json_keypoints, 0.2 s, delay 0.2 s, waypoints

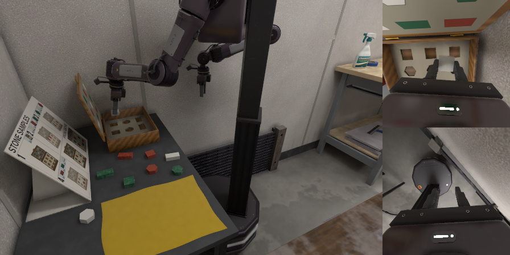R 174 -197 917, 0 0 -100, 0 -100 0, 44. L 551 146 916, 18 12 -98, 55 -84 0, 37. Base. Camera -116 992 1393, 25 -83 -50, -96 -29 -1
{"right": {"points": [173.2, -197.7, 1036.6, 173.5, -165.3, 916.7, 173.5, -229.5, 916.5]}, "left": {"points": [529.4, 131.3, 1032.8, 567.0, 122.3, 915.7, 535.6, 170.0, 915.9]}, "base": [0.0, 0.0, 0.000]}

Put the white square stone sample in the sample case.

{"right": {"points": [174.2, -197.9, 1036.3, 174.1, -165.7, 916.4, 174.1, -230.0, 916.3]}, "left": {"points": [570.5, 113.8, 982.8, 607.2, 111.1, 865.7, 573.8, 151.1, 865.8]}, "base": [-0.2, 0.3, 0.000]}
